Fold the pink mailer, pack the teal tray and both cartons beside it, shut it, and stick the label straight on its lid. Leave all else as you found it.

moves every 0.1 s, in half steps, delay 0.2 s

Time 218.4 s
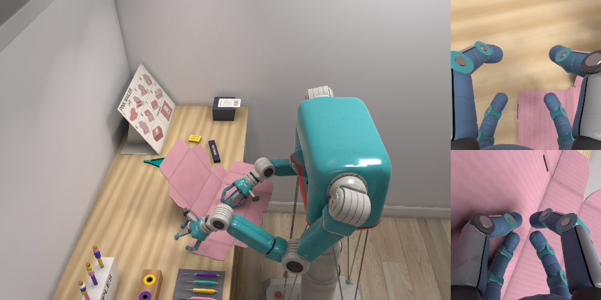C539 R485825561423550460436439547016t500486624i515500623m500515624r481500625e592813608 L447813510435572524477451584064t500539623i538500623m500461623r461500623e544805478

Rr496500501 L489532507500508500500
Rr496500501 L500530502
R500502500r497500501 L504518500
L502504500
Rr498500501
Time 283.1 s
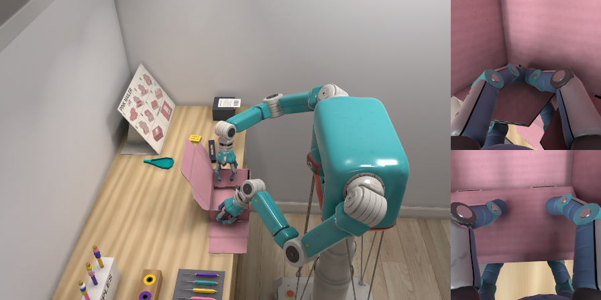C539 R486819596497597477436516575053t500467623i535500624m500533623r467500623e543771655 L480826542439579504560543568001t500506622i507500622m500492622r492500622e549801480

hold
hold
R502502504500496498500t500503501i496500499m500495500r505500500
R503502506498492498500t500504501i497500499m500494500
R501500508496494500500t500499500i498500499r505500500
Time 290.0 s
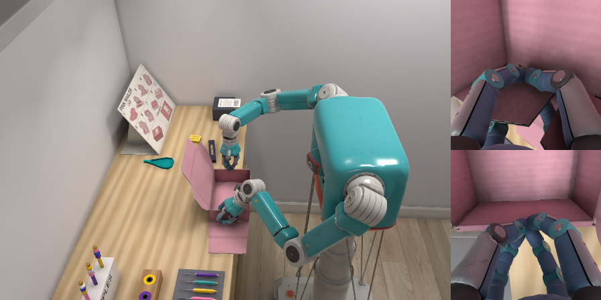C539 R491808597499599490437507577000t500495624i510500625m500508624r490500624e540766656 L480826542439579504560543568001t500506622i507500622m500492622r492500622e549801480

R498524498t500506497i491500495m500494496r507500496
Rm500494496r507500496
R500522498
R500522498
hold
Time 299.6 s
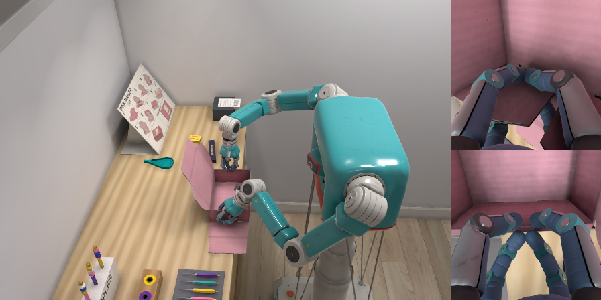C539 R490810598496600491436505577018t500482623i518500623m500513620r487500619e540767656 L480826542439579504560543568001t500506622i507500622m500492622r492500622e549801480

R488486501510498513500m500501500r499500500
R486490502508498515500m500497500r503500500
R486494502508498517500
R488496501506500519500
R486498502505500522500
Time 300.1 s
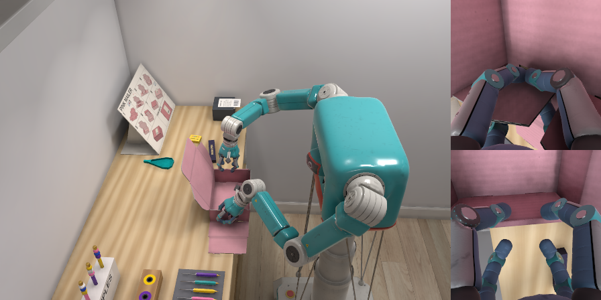C539 R487808598486599499435492576046t500472623i528500623m500530623r469500623e539765656 L480826542439579504560543568001t500506622i507500622m500492622r492500622e549801480

R486502504503500522500
R488504501503500522500
R492504501502500514500
hold
hold
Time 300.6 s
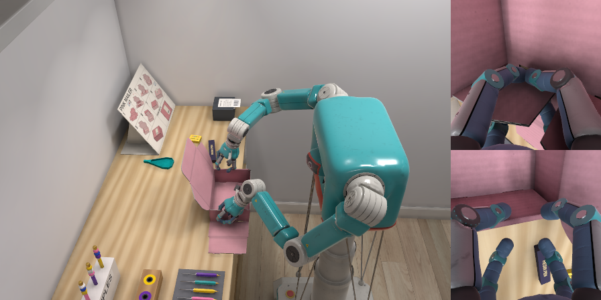C539 R483808599467594503439476575044t500472623i528500623m500529623r471500623e541766657 L480826542439579504560543568001t500506622i507500622m500492622r492500622e549801480

hold
R494516499499500506500
R490532499499500512500
R492536499
R494534499
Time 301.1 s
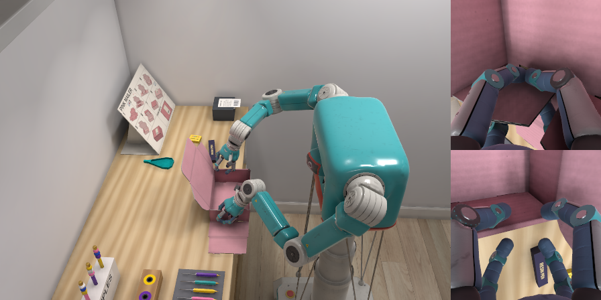C539 R482811599462592503440473575044t500472623i528500623m500529623r471500623e542767658 L480826542439579504560543568001t500506622i507500622m500492622r492500622e549801480

R496532500
R498530500
R498530500
R498526500
R498516500
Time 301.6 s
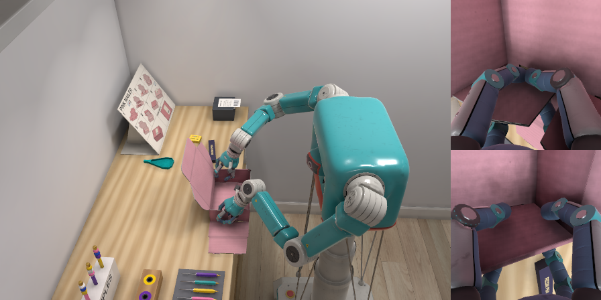C539 R481820599460591503441471575044t500472623i528500623m500529623r471500623e544772656 L480826542439579504560543568001t500506622i507500622m500492622r492500622e549801480

hold
R500500500
hold
Rt500505500i497500501m500496500r504500500
R498502500i496500501m500495500r505500500
R496504500t500505500i496500500m500495500r505500500
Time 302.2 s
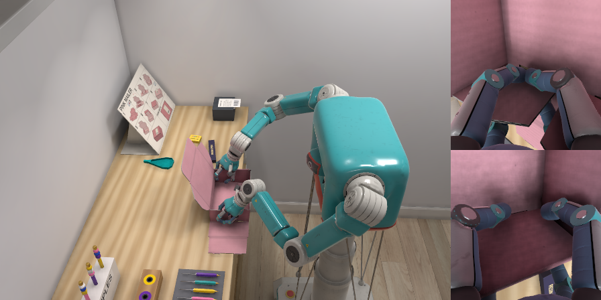C539 R481823599460591503441471575044t500472623i528500623m500529623r471500623e545774656 L480826542439579504560543568001t500506622i507500622m500492622r492500622e549801480

R496504500t500501500i498500500m500499500r501500500
R498504500t500507498i490500497m500491497r509500497
R498506500t500502500i497500500m500497500r503500500
R498506500t500505499i493500498m500493498r507500498
Rt500498501i502500501m500502501r498500501
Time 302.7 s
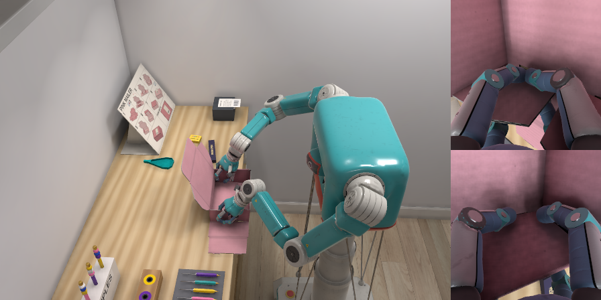C539 R481825599460591503441471575028t500480623i521500622m500521622r479500622e545774655 L480826542439579504560543568001t500506622i507500622m500492622r492500622e549801480

Rm500502501r498500501
R498500500
hold
R500500500
hold
R500498500500500502500
R500500500499500508500
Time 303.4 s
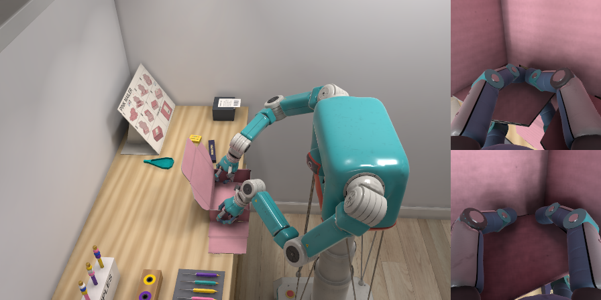C539 R481826599460591503441471575030t500478623i522500623m500521623r479500623e545775655 L480826542439579504560543568001t500506622i507500622m500492622r492500622e549801480

R500504500500500516500
R500504500502500518500
R502504500502500518500
R502508500502500514500
R504508500501500510500
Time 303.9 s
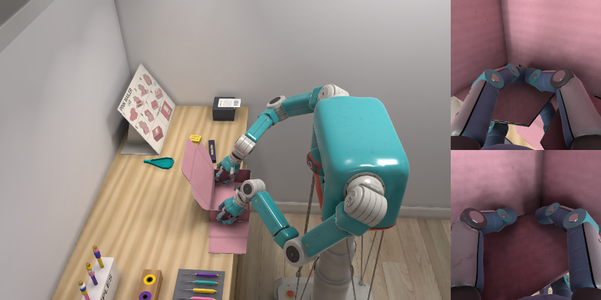C539 R480825599449586503444464575030t500478623i522500623m500521623r479500623e548776656 L480826542439579504560543568001t500506622i507500622m500492622r492500622e549801480

R504508498
R504506498
hold
hold
R502504496500502504500
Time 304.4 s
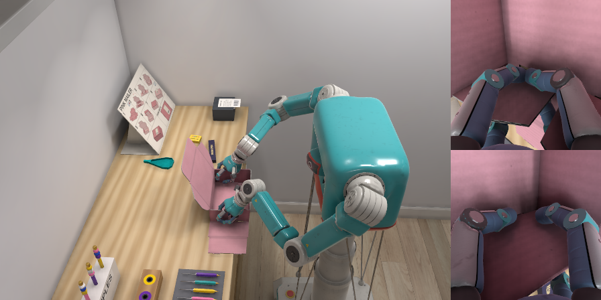C539 R481825599446584503445462574030t500478623i522500623m500521623r479500623e550777658 L480826542439579504560543568001t500506622i507500622m500492622r492500622e549801480

hold
hold
R502502498t500505500i496500500m500496500r504500500
R502500498i495500500m500495500r505500500
Rt500506500i495500500m500495500r505500500
Rt500500499i495500500m500495500r505500500
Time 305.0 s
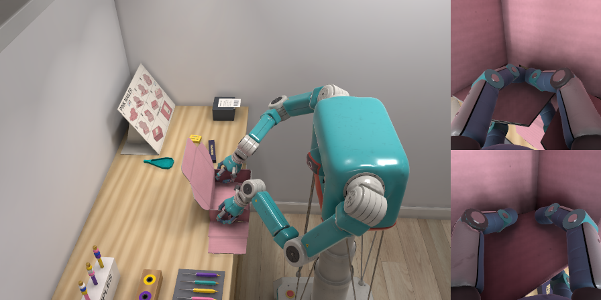C539 R481825599445583503446462575026t500481624i520500623m500520623r480500623e550777658 L480826542439579504560543568001t500506622i507500622m500492622r492500622e549801480

Ri499500500m500495500r505500500
Rm500495500r505500500
Rm500494500r506500500
Rm500494499r506500499
Ri498500499m500498499r502500499
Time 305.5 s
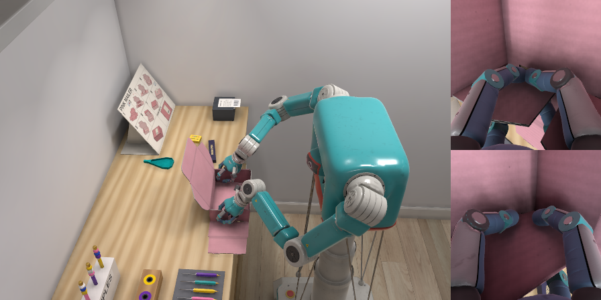C539 R481825599444583503446461575019t500481623i518500624m500513624r487500624e550777658 L480826542439579504560543568001t500506622i507500622m500492622r492500622e549801480

Rt500506498i489500495m500491495r509500495
Rt500512494i480500490m500483489r517500489
R500508498t500515492i476500486m500478485r522500485
R500516498t500513493i478500487
R502522498m500480487r520500487
R502530498
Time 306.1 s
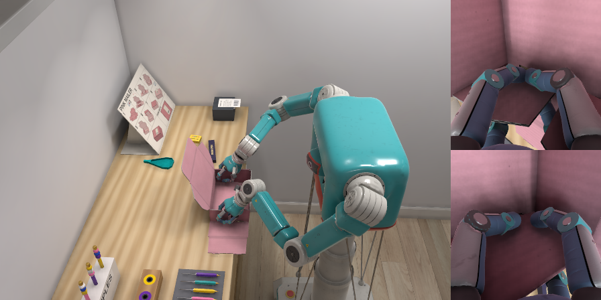C539 R481825599444583503446461575012t500484621i515500622m500509622r491500622e550777658 L480826542439579504560543568001t500506622i507500622m500492622r492500622e549801480

R502536498
R502538498
hold
R502538498
hold
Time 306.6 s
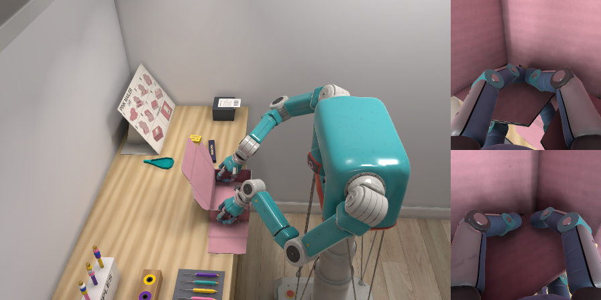C539 R481825599444582502446461574011t500485621i515500622m500509622r491500621e551778658 L480826542439579504560543568001t500506622i507500622m500492622r492500622e549800480

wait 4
R502536498502504500500
R502536500502504504500
R502536500503504506500
R502536500505504505500
R502536502505504507500
R502534502505504509500
R502534504
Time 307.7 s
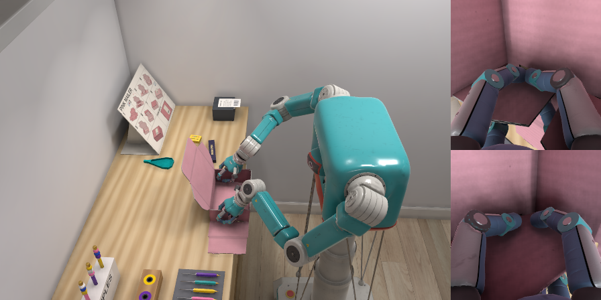C539 R481825599441581501446460574011t500485621i515500622m500509622r491500621e552778658 L480826542439579504560543568001t500506622i507500622m500492622r492500622e549800480

R502536504505506507500
hold
R502538504
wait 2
Rt500509496i483500491m500484491r515500491
Rt500507497i486500493m500487493r512500493
Rt500505498i488500494m500490494r510500494
Rt500504498i489500495m500491495r508500495
Rt500503499i491500496m500492496r507500497
Rm500493496
Rt500503500i492500497m500494497r506500498
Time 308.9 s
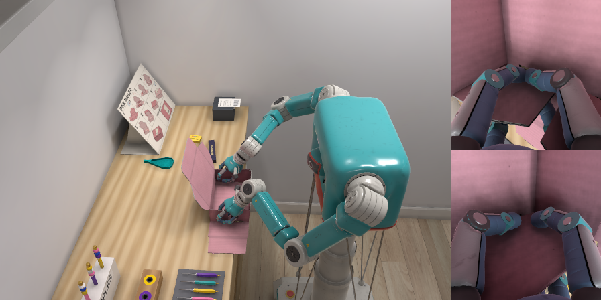C539 R481825599440580501447459574012t500484622i516500623m500509622r491500622e553779659 L480826542439579504560543567001t500506622i507500622m500492622r492500622e549800480

Rt500502499
Rt500502499i493500497m500495498r505500498
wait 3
Rr504500498 L500510500500500498500t500486491i477500484m500522485r521500485
L500500500500500500500t500501500i499500500m500501500r501500500
Ri493500498 L498498502502500502500t500501500i501500500m500499500r499500500
R502536504 L498500502502500504500t500502500i503500500m500497500r497500500
L494502501501500506500t500503499i503500499m500496499r497500499
L492504501499500506500t500505500i506500500m500495500r495500500e495500493
L490506501t500506500i507500500m500495500r494500500
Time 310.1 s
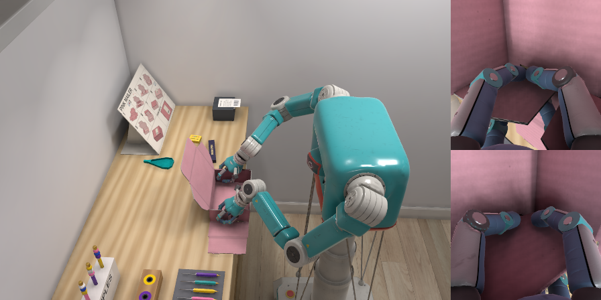C539 R481825599440580501447459574013t500483622i517500623m500509622r491500621e553779659 L480826542438578505559543568006t500509623i509500623m500490623r490500623e549801480

L490508501500500504500t500504501m500496501r496500501
L492506501501500506500i503500501m500498501r498500501
L492506499
hold
hold
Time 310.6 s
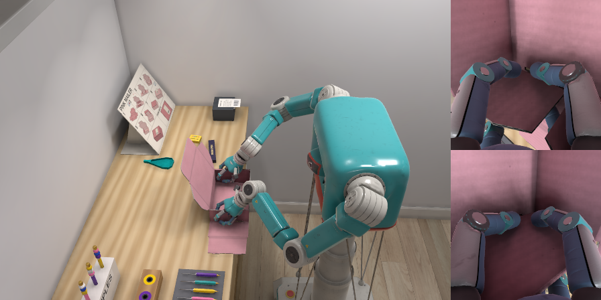C539 R481825599440580501447459574013t500483622i516500623m500509622r491500621e553779659 L478826543435576505558545568018t500515623i516500623m500484623r484500623e548801479

hold
Lt500496501i494500500m500506500r505500500
hold
Lt500495500i494500499m500506499r506500499
Lt500494499i493500499m500507499r506500499
Lt500494500i494500500m500504500r505500500
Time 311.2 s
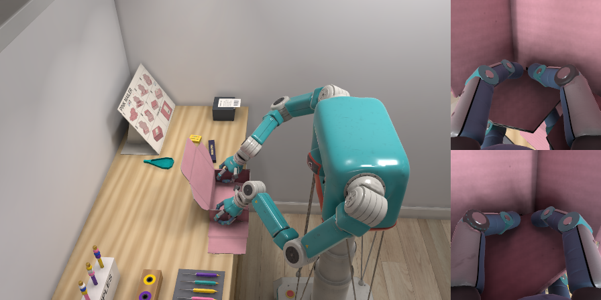C539 R481825599440580501447459574013t500483622i516500623m500509622r491500621e553779659 L478826543435576505558545568011t500512624i512500624m500488624r488500623e548801479

Lt500500499i494500500m500501500r499500500
Lt500489493i484500489m500518489r516500490
Lt500478483i470500474m500532473r530500475
Lt500471476i463500460m500539460r538500462
Lt500473477i464500462m500538462r536500464
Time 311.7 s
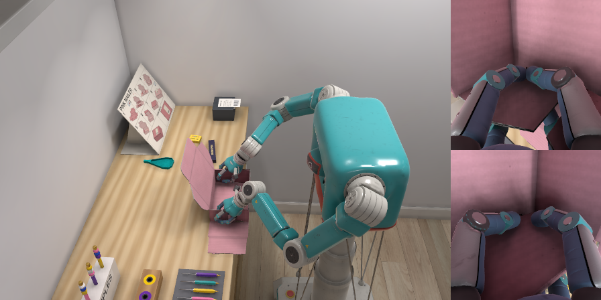C539 R481825599440580501447459574013t500483622i516500623m500509622r491500621e553779659 L478826543435576505558545568003t500508623i507500623m500491623r491500622e548801479

Lt500474478
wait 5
L500506502500500502500
L500508502500500498500
L502510502500500496500
L502514502500500496500
L504516502499500494500
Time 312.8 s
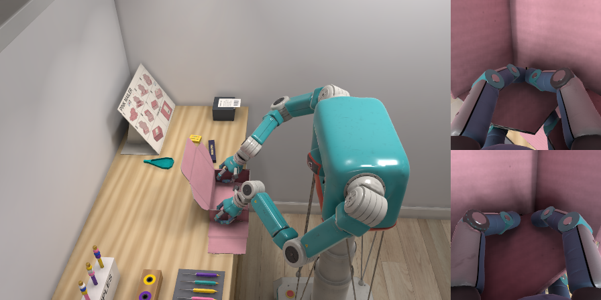C539 R481825599440580501447459574013t500483622i516500623m500509622r491500621e553779659 L478826543436577505558545568001t500506622i507500623m500492623r492500622e548800479

hold
L504516502499500494500
hold
Lt500475479i464500461r535500465
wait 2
R504526504502504502500t500505498i489500495m500491495r508500496
R507520505502502496500t500507497i487500494m500489494r510500495
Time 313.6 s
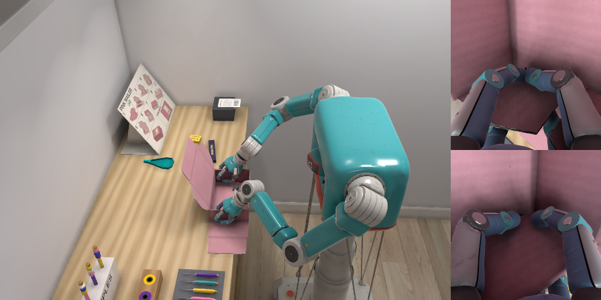C539 R481825599440580501447459574013t500483622i516500623m500509622r491500621e553779659 L478826543437577504559544568001t500507622i507500623m500492623r492500622e548800480

R506516503508502499500 Lt500474478i464500463
R506516503514502500500
R506516503516502498500
R504516502516504500500
R502522502517506506500
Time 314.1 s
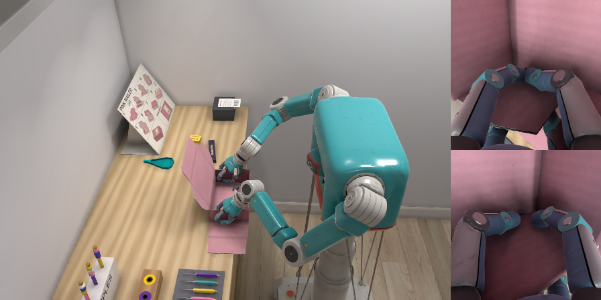C539 R481825599442581504445457571013t500483622i516500623m500509622r492500621e552778658 L478826543437577504559544568001t500507622i507500622m500492623r492500622e548800480

R500526502515508510500
R500532502
R498538502
R498538502513512507500
hold
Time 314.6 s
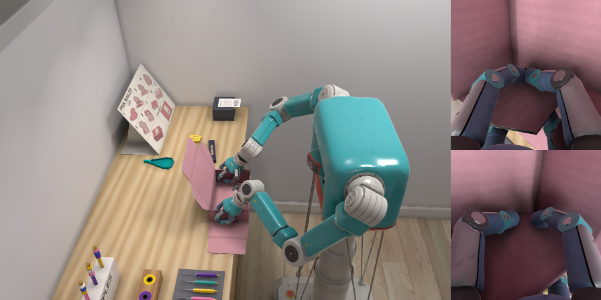C539 R481825599440580506444453568013t500482622i516500623m500508622r492500621e551779657 L478826543437577504559544568001t500506622i507500623m500492623r492500622e548800480

hold
R502526504506506501500t500506498i490500496m500492496r507500497
R507516505504502498500t500502499i497500499m500497499r502500499
R505514505506504499500t500499500i501500500m500500499r499500500
R505512505t500497500i502500500m500501500r498500500
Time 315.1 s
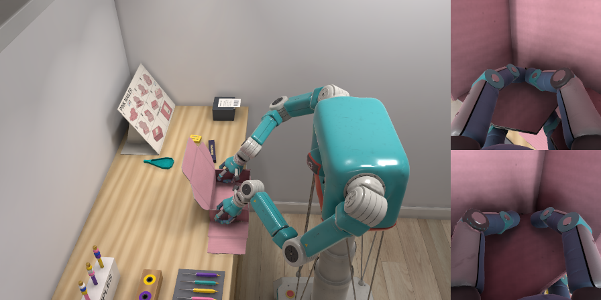C539 R481825599442581504443455568014t500482622i516500623m500509622r492500621e551778658 L478826543437577504559544568001t500507622i507500622m500492623r492500622e548800480

R505510505t500496500i503500500m500503500r497500500
R504506504502504500500t500496500i504500500m500504500r496500500e498498498
R506490503497508492500t500490500i509500500m500517500r485500501
R510470501494512485500t500489501i509500500m500515501r485500502
R510454497492512481500t500491501i505500500
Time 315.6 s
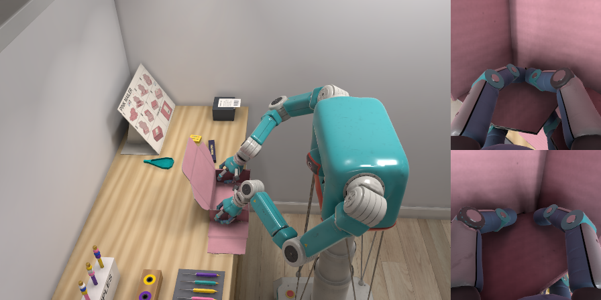C539 R482825599443582506443456569022t500478622i520500623m500513622r488500621e551778658 L478826543437578504559544568001t500506622i507500622m500492623r492500622e548800480

R509452495491508479500t500499501r493500501
R512454499495504476500t500504500
R512458499497502478500t500505500
R508476499498500486500
Rt500502500
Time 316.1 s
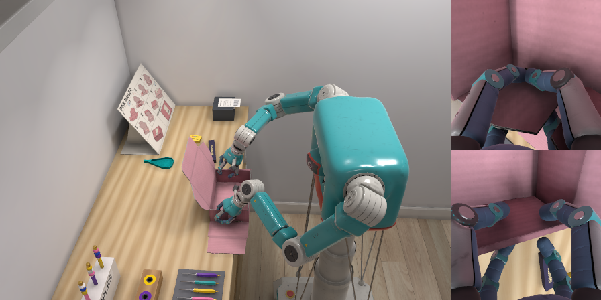C539 R486814599461592504441472576042t500471623i527500623m500526623r474500623e546773658 L478826543437578504559544568001t500506622i507500622m500492623r492500622e548800480

hold
hold
R498480500t500504500i496500500m500496500r505500500 L502506500500500498500t500479484i470500474m500531474r529500475
R500462498498502500500t500512500i488500500m500489500r512500500 L500496502500500500500t500492495i488500493m500512493r511500493
R503466492489506495500t500509500i490500500m500491500r509500500 L500490502t500501500i501500500m500499500r499500500
R504480485481512490500t500508496i488500495m500488495r513500494 L500486502t500502500i502500500m500498500r498500500
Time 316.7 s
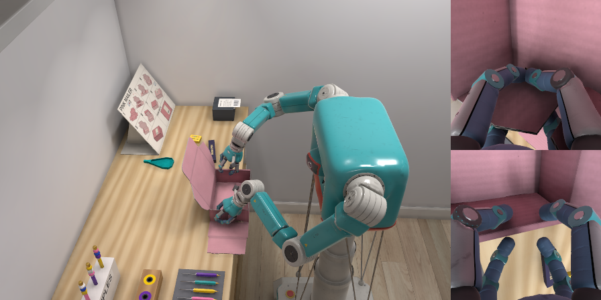C539 R486811599465594503440475576039t500474623i526500623m500526623r474500623e544771657 L478826543437577504559544568001t500507622i507500623m500492623r492500622e548800480

R506488481476514487500t500503500i497500500m500497500r504500500e500502498 L500484500t500503500i503500500m500497500r497500500
R506490479472516485500t500505498i492500497m500492497r509500497 L502480500t500504499i504500499m500496499r497500499
R504490479472516485500t500514493i481500489m500481489r519500489 L506462501t500513500i515500500m500487500r487500500
R506492479472516485500t500500501i501500501m500500501r498500501 L508440503t500521501i526500499m500479500r476500500
R504494479472516487500t500502500i497500499m500497499r504500499 L510430503500500498500t500518501i521500500r480500501e481484508
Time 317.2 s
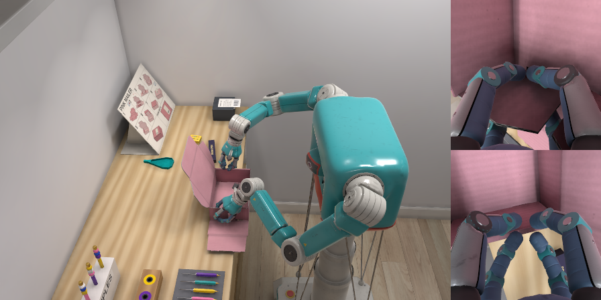C539 R487805594473596490448495585015t500486622i514500622m500514622r487500622e543770657 L477823543437578504559544568009t500511622i510500623m500488623r488500622e547800480

R503498477474516487500t500494504i508500505m500507505r492500505 L514430500502500496500i512500500r488500500e479484509
R501500476477518491500m500505503r494500503 L515446492510498499500t500504500r496500500
R499504474479522496500 L518466484521496504500
R498512468482526504500 L523478477529494505500t500501500
R496518462485528510500 L525484475533494506500
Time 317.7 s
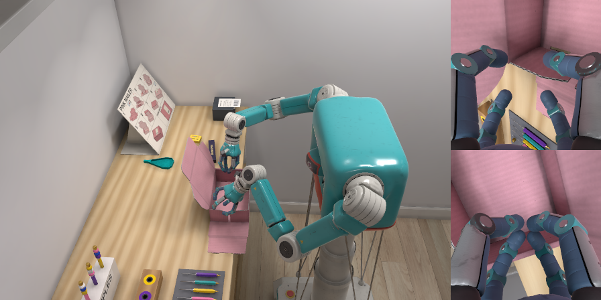C539 R488804588482593469463522590012t500487623i512500622m500512622r489500622e545775655 L480807543438578507559541569050t500532623i533500623m500468623r467500622e544797482

R494524462487530510500 L525486473533494508500
R490528463489530509500 L525486471533494508500
R493534471491524507500 L525486471533494506500
R496542480493516505500 L525488473535496506500
R499548490 L523494475535496506500e560522461
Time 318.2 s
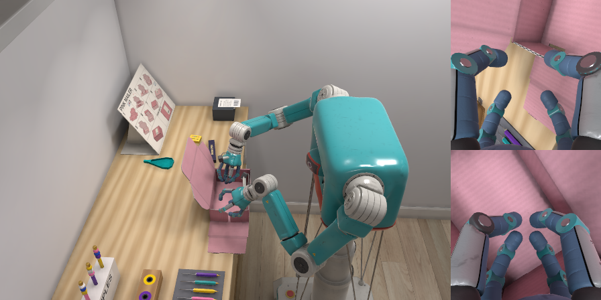C539 R485810578467587463486534593016t500485623i515500623m500514623r486500623e549785649 L486802536432569525553521582052t500533623i533500623m500467623r467500622e556806473

R500550498 L519500476533494504500e558518463
R500546500 L517504476530498494500e545512469
R502538500 L513506476526502485500e529506474
R502520500 L512510478526504479500e520502478
L512514478525504477500
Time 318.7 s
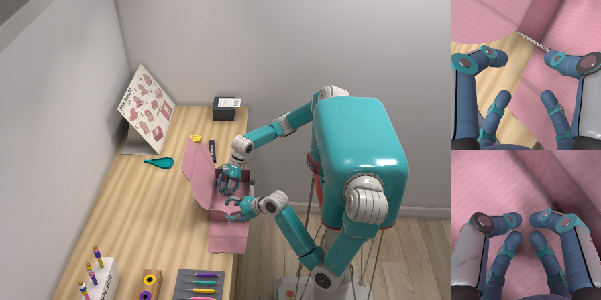C539 R484823575463585463492537593016t500485623i515500623m500514623r486500623e555792645 L492801529430557542549495587052t500533623i533500623m500467623r467500622e571811463

L511520477525506475500
L510520479527506477500
L510520481527504477500
L512518482525506477500
L514518484523506477500
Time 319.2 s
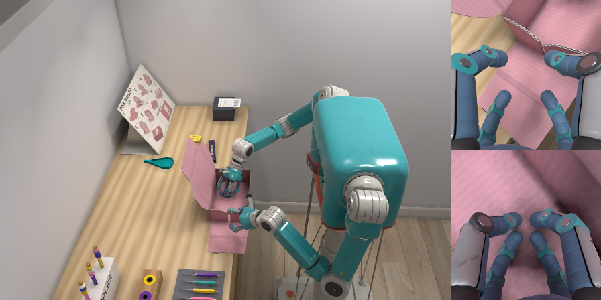C539 R485826575463585463492537593016t500485623i515500623m500514623r486500623e556792645 L495806523444557560548463580052t500533623i533500623m500467623r467500622e577812457

R500498500 L520516484522506481500
L540520483519506492500
Rr499500500 L562524483517508504500
L582528482517512508500
L587534486519512510500
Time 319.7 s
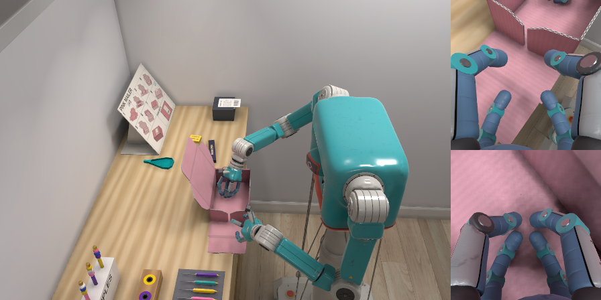C539 R484826575463585463492537593016t500485623i515500623m500514623r486500623e556792645 L501811519457551575544439566052t500533623i533500623m500467623r467500622e585812452

L569556486519508510500
L541578485519506510500
L516594486519504508500e529496503
L501594488517500508500
L497580490515500506500
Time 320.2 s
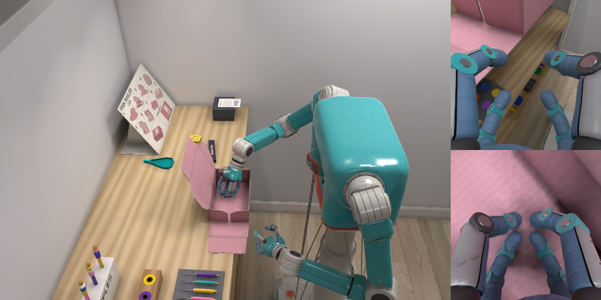C539 R485826575463585463492537593016t500485623i515500623m500514623r485500623e556792645 L520825514460533586554433551052t500533623i533500623m500467623r467500622e609808444

L497560492511500507500
L498532496
hold
hold
hold
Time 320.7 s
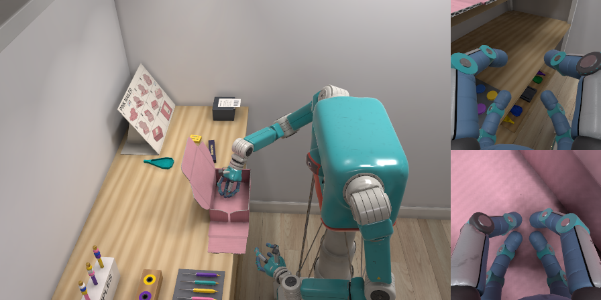C539 R484826575463585463492537593016t500485623i515500623m500514623r485500623e556792645 L519844512458520589558431543052t500533623i533500623m500467623r467500622e608810450

L502498500
hold
R502498500
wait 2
R502498500
R502504500
R502508500
R502514500
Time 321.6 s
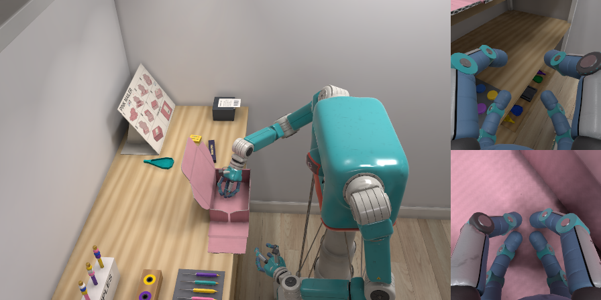C539 R485826575463585463492537593016t500485623i515500623m500514623r485500623e556792645 L519844512458521589558431543052t500533623i533500623m500467623r467500622e608810450

R502516500
R502516502m500503502r497500502
R500518502m500504503r496500503
Rm500505503
Rm500507504r494500504
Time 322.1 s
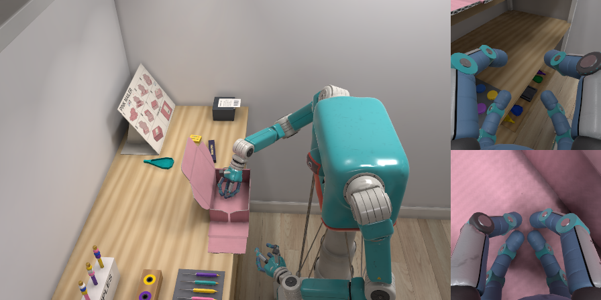C539 R485827575462584462491537592013t500485623i515500623m500511621r489500621e556793645 L519844512458521589558431543052t500533623i533500623m500467623r467500622e608810450

R500518500m500508504r493500504
Rm500509504r492500505
Rm500510504r491500505 L494496501
R500520500m500510505r490500505 L472490503500502500500
R500522500m500511505r488500505 L450480504
Rm500512505 L444466501
Rm500513506r487500506 L452456500500502498500
Rm500514506r486500506 L472442503498504498500
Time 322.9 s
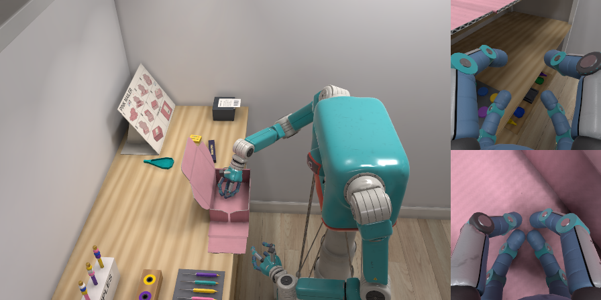C539 R485827575462584462491537592012t500485623i515500623m500511621r490500621e556793645 L514842513459520589559431543052t500533623i533500623m500467623r467500622e603811449

Rm500515506r485500506 L491432509496504498500
Rm500516506r484500506 L500430516496504498500
Rm500517506r483500506 L501432524494506501500i501500501r500500501
Rr482500506 L497444529491512507500
Rm500518507r481500507 L495458529486518514500
